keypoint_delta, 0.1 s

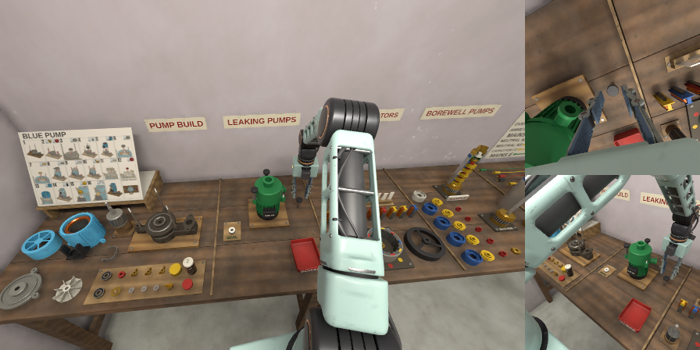R 167 686 649, 0 100 0, 100 0 -4, 41. Base. Camera 780, 0 66 75, 100 0 0

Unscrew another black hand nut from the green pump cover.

R495454498506500523494500477 B500500500
